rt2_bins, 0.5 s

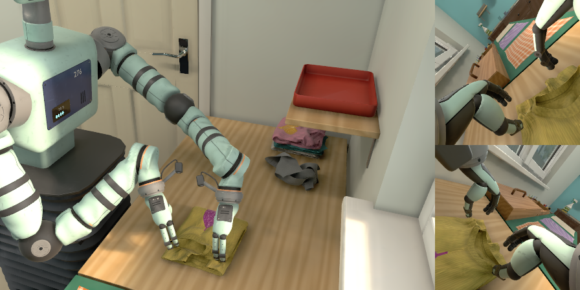R 438 -125 61, 23 12 -97, 48 -88 1, 40, tips 12 13 104, 18 65 105, 4 66 105. L 562 -125 60, 3 0 -100, -17 99 0, 40, tips 13 -13 104, 18 -66 105, 3 -66 105. Base. Camera 726 -720 723, -25 82 -52, 95 30 2

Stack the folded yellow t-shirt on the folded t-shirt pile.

0 128 129 125 131 126 111 129 128 128 128 128 128 128 128 128 128 128 129 126 127 130 128 129 128 128 128 128 128 128 128 128 128 128 128 128
